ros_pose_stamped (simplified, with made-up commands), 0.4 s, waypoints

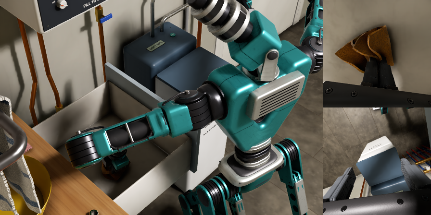R 380 -195 1018, 0 0 -100, 0 100 0, 94. L 310 356 674, 25 0 -97, -97 -2 -25, 8. Camera -669 788 2041, 59 -38 -71, -54 -84 0
right_pose: {position: {x: 0.3797, y: -0.1952, z: 1.0181}, orientation: {x: 0.000, y: 1.000, z: 0.000, w: 0.000}}
right_gripper: {position: 0.0940}
left_pose: {position: {x: 0.3098, y: 0.3559, z: 0.6735}, orientation: {x: -0.707, y: 0.696, z: -0.090, w: 0.090}}
left_gripper: {position: 0.0076}

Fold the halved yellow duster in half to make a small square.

right_pose: {position: {x: 0.3801, y: -0.1948, z: 1.0181}, orientation: {x: 0.000, y: 1.000, z: 0.000, w: 0.000}}
left_pose: {position: {x: 0.3191, y: 0.3569, z: 0.6808}, orientation: {x: -0.711, y: 0.700, z: -0.049, w: 0.050}}
left_gripper: {position: 0.0078}
